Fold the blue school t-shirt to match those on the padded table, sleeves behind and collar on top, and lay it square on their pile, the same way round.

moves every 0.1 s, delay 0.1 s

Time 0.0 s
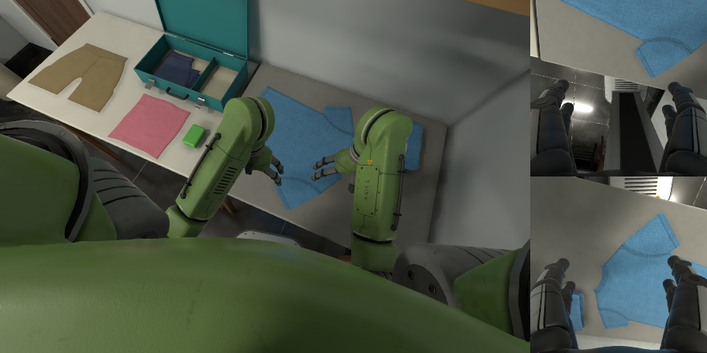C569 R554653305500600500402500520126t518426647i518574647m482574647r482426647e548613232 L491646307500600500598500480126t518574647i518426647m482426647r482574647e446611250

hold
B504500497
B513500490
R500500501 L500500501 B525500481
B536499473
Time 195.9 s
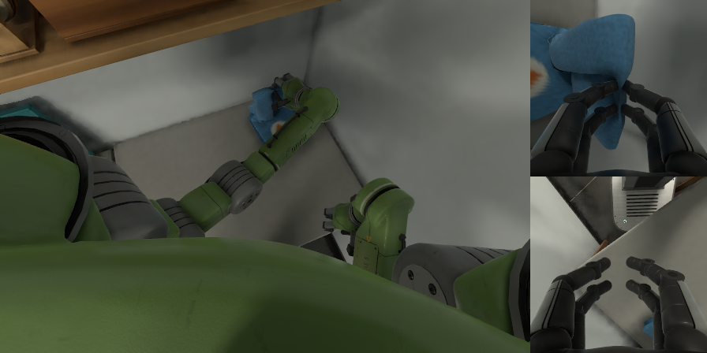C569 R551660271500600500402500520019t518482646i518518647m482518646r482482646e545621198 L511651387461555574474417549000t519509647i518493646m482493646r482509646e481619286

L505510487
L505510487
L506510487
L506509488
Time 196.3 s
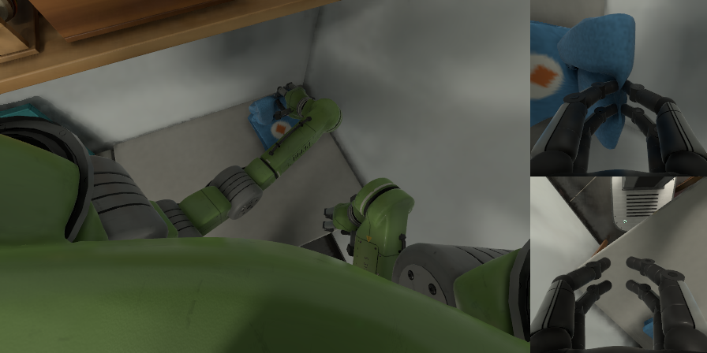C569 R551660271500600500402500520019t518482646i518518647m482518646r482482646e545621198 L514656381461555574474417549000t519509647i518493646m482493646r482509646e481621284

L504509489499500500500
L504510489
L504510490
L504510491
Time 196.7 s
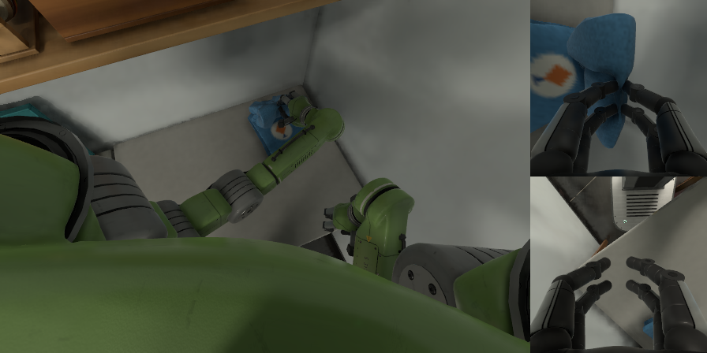C569 R551660271500600500402500520019t518482646i518518647m482518646r482482646e545621198 L516660377461556573474417550000t519509647i518493646m482493646r482509646e481622282

L504510491
L503509491499500499500
L503509492
L503508493
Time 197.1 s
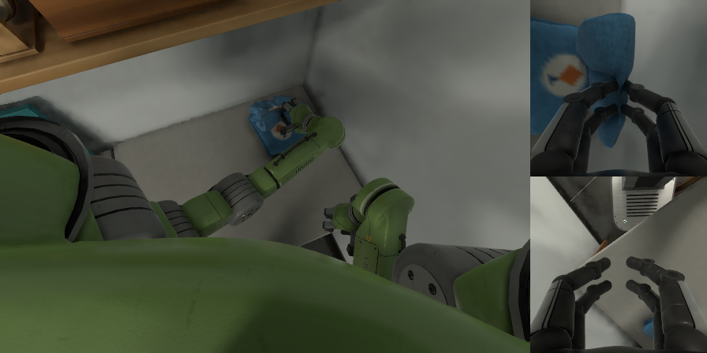C569 R551660271500600500402500520019t518482646i518518647m482518646r482482646e545621198 L518665373461557573473418550000t519509647i518493646m482493646r482509646e481623280

L502508494
L502507494
L502507495
L502506496
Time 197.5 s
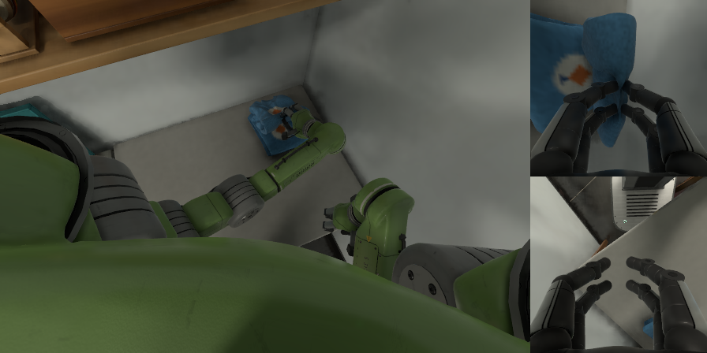C569 R551660271500600500402500520019t518482646i518518647m482518646r482482646e545621198 L519669371461557573473418550000t519509647i518493646m482493646r482509646e482624280

L500503497
L499501498
hold
hold
hold
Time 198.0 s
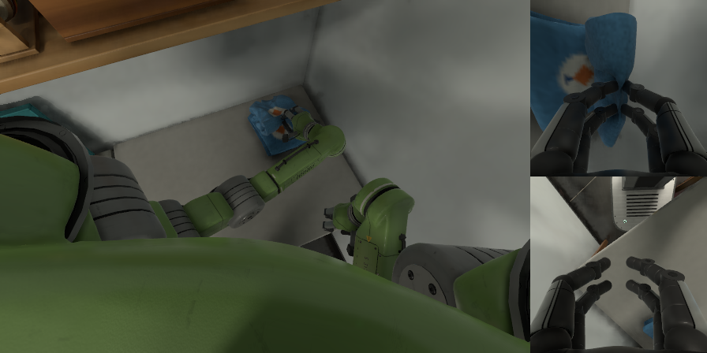C569 R551660271500600500402500520019t518482646i518518647m482518646r482482646e545621198 L520670370462557573473418550000t519509647i518493646m482493646r482509646e482625279

hold
L500502498499501500500
L501504496
L502506494499500499500
L503508493
L503509493499500499500
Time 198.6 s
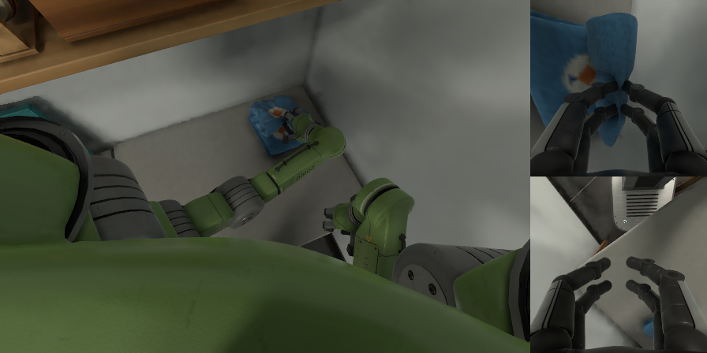C569 R551660271500600500402500520019t518482646i518518647m482518646r482482646e545621198 L520672369462558572473419552000t519509647i518493646m482493646r482509646e482625279

L503510493
L503510492498500499500
L503511492
L503511492499500499500
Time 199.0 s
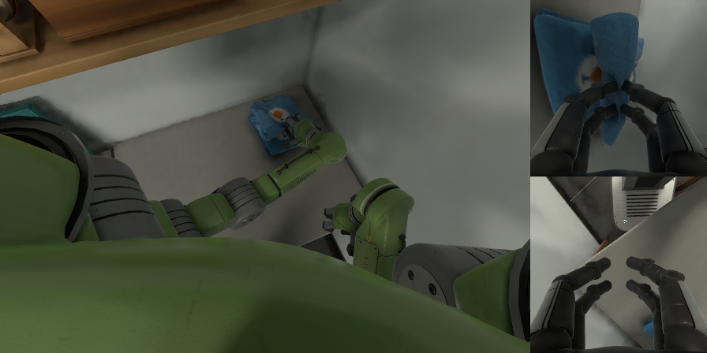C569 R551660271500600500402500520019t518482646i518518647m482518646r482482646e545621198 L522676366463560571472420553000t519509647i518493646m482493646r482509646e483626278

L503512492499500499500
L503512492498500499500
L502512493498500499500
L502512494
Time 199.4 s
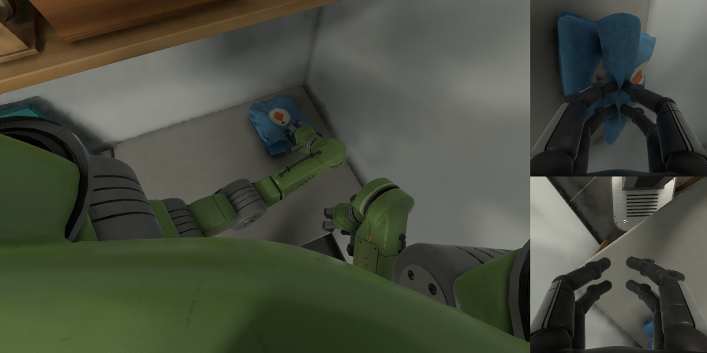C569 R551660271500600500402500520019t518482646i518518647m482518646r482482646e545621198 L524682363463561570471421554000t519509647i518493646m482493646r482509646e484626278

L502511494498501499500
L502510495
L501510496499500499500
L501508497499500499500
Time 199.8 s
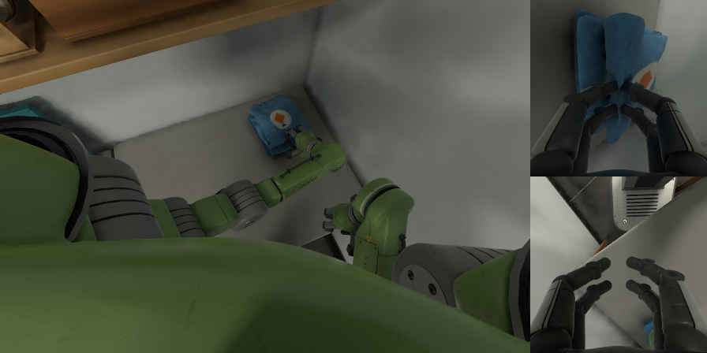C569 R551660271500600500402500520019t518482646i518518647m482518646r482482646e545621198 L525687360464563569471423556000t519509647i518493646m482493646r482509646e484627278

L500507497
hold
hold
hold
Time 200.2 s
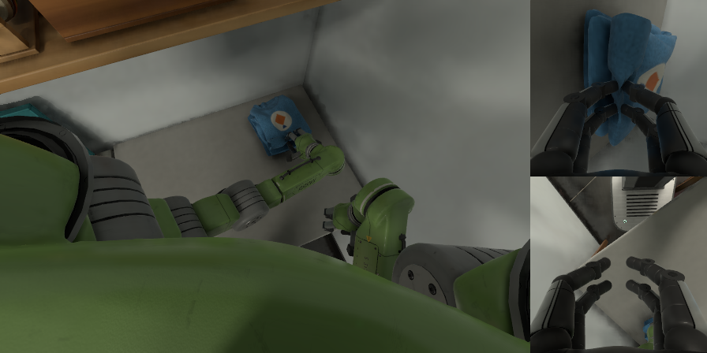C569 R551660271500600500402500520019t518482646i518518647m482518646r482482646e545621198 L525690359464564568470423557000t519509647i518493646m482493646r482509646e485628278

hold
L500501499
L500503498
L500503498
L500503498
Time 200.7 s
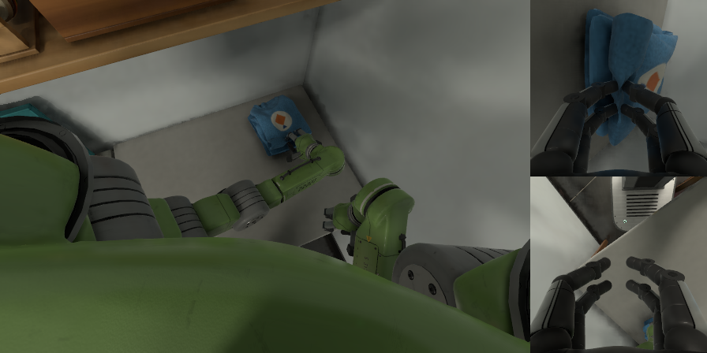C569 R551660271500600500402500520019t518482646i518518647m482518646r482482646e545621198 L525691359465564568470423557000t519509647i518493646m482493646r482509646e485628278

L500503498
L500503498
hold
L499501499
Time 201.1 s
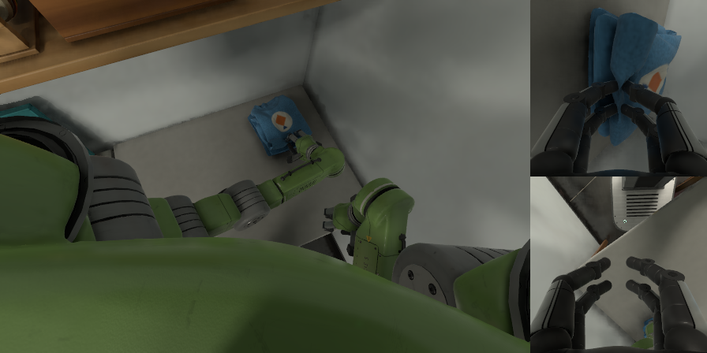C569 R551660271500600500402500520019t518482646i518518647m482518646r482482646e545621198 L526692359465564568470423557000t519509647i518493646m482493646r482509646e485628278

hold
hold
Lt499476486i500531479m500531479r500467479
Lt499493494i500512492m500512492r500486492
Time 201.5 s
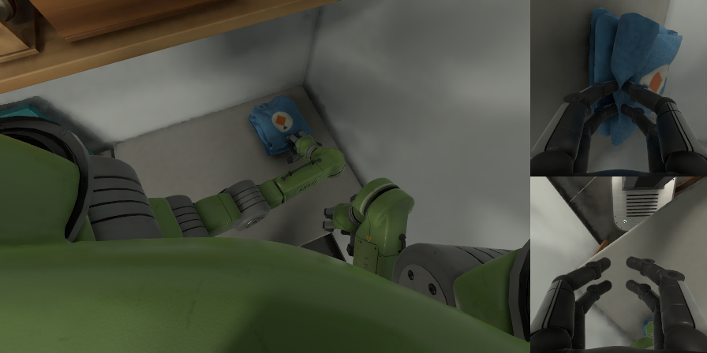C569 R551660271500600500402500520019t518482646i518518647m482518646r482482646e545621198 L526692359465564568470423557000t519509647i518493646m482493646r482509646e485628278

L499499499t499515499i500485499m500485499r500513499
L499498499t500524500i500473501m500473500r500525500
Lt500526501i500469502m500470501r500528501
L498499499t500514500i500473502m500472501r500519501
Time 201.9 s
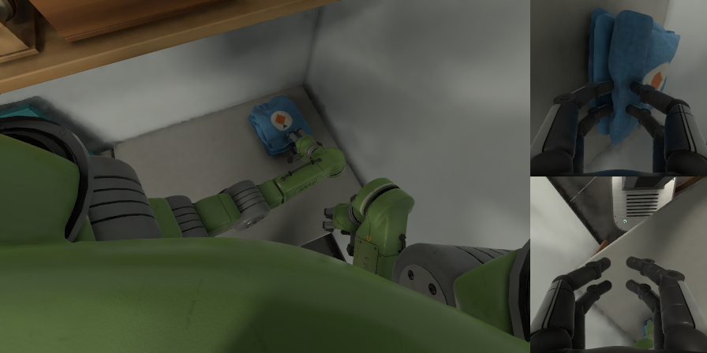C569 R551660271500600500402500520019t518482646i518518647m482518646r482482646e545621198 L526691359465564568470423557028t519527646i518482645m482481645r482524646e485628278

L497501499t500504500i500476501m500476501r500507500
L498502500t500499500i500479501m500480501r500501500
Li500482501m500483501r500498500
L498502501m500497501e502497501
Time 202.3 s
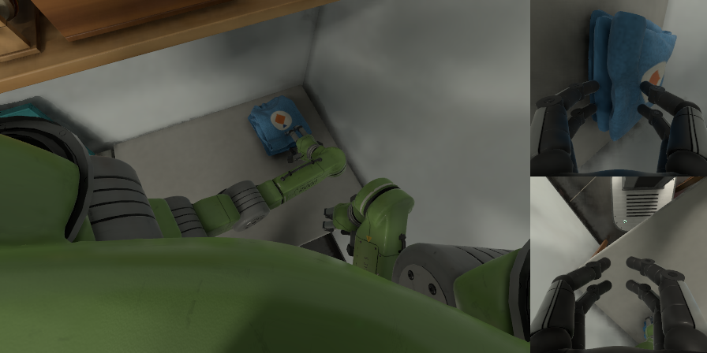C569 R551660271500600500402500520019t518482646i518518647m482518646r482482646e545621199 L526690358465564568470423557052t518535646i518467645m482457646r482536647e485628278

L498501500m500509501
L499499500i500496501m500511501
L500497498i500509501m500509500
L501496497i500512501
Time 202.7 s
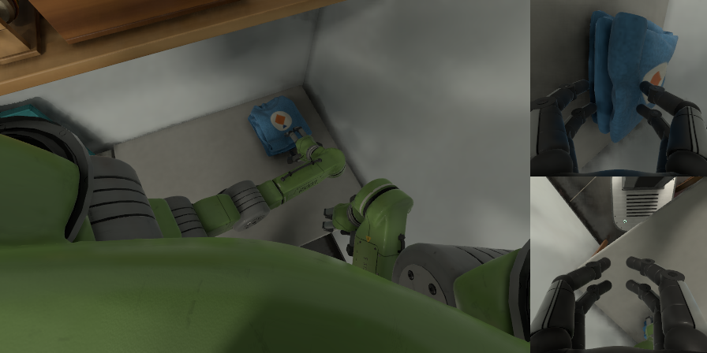C569 R551661271500600500402500520019t518482646i518518647m482518646r482482646e545621198 L526691358465564568470424557064t518535646i518454646m482461647r482534647e485627277

L501497497i500509500m500504500
L501498497m500501500
L501499495
L502499494i500501500
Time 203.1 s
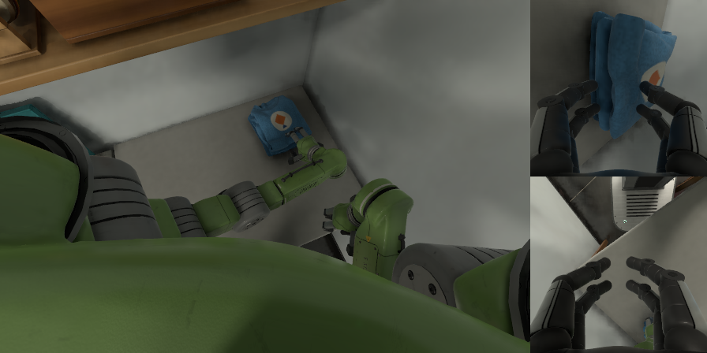C569 R551661271500600500402500520019t518482646i518518647m482518646r482482646e545621198 L527690357465564568470423557054t518535646i518465647m482466647r482534647e485627277

L503498492
L505498490
L506498487
L506496486
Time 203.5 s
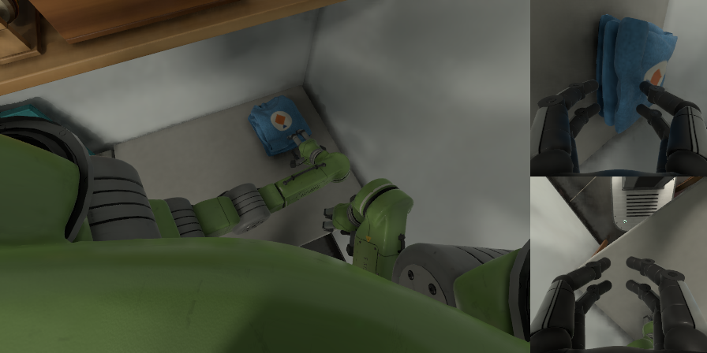C569 R551661271500600500402500520019t518482646i518518647m482518646r482482646e545621198 L529690353465564568470423557053t518535646i518465647m482466647r482534647e486627276

L506495486
L506494487
L505493488
L504492490
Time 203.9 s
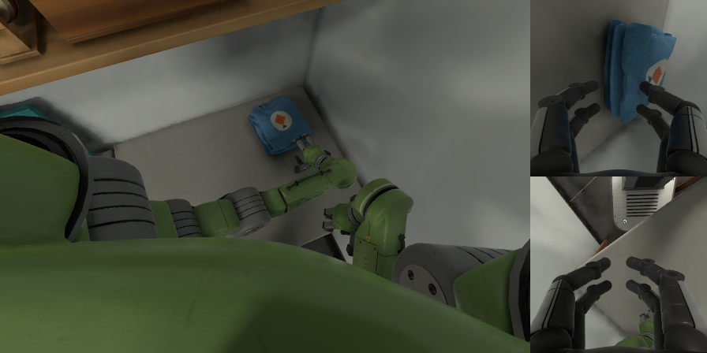C569 R551661271500600500402500520019t518482646i518518647m482518646r482482646e545621198 L532687347465564568470423557053t518535646i518465647m482466647r482534647e486627273

L502495494
hold
L499500500
hold
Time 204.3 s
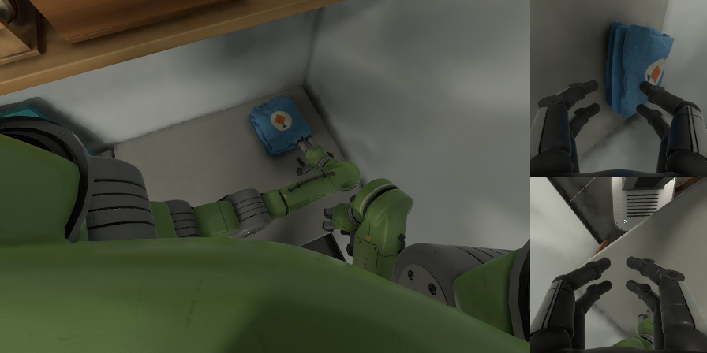C569 R551661271500600500402500520019t518482646i518518647m482518646r482482646e545621198 L533686345465564568470423557053t518535646i518465647m482466647r482534647e486627272

hold
hold
hold
L499500500
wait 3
L497495501498500499500
L495490503496500498500
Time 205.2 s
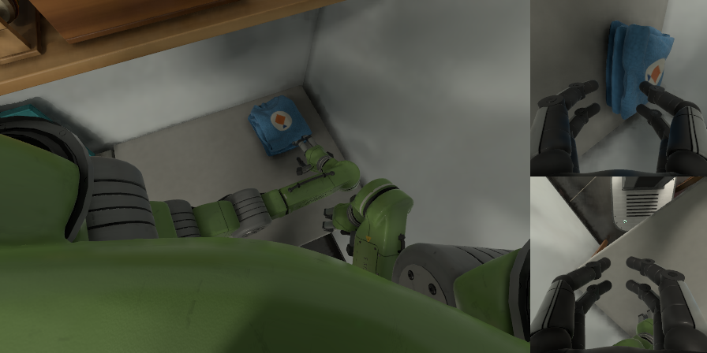C569 R551661271500600500402500520019t518482646i518518647m482518646r482482646e545621198 L533686345465564568470423557053t518535646i518465647m482466647r482534647e486626273

L494487504495500497500
L493487505495500497500
L492486506494500497500
L491486507493500497500
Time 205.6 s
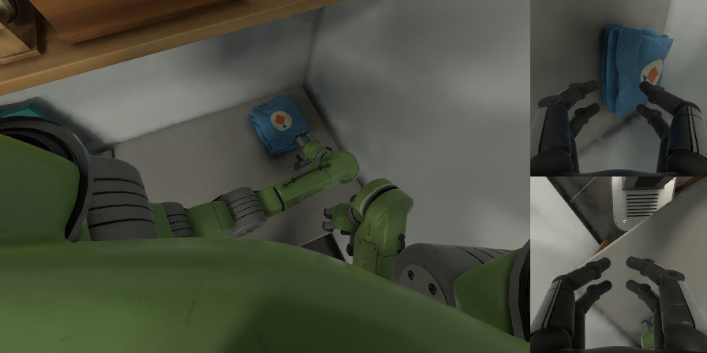C569 R551661271500600500402500520019t518482646i518518647m482518646r482482646e545621198 L531681347467570564467429562053t518535646i518465647m482466647r482534647e483626273

L490487508493499496500
L489487509493499496500
L488488510492500496500
L488488512492500496500
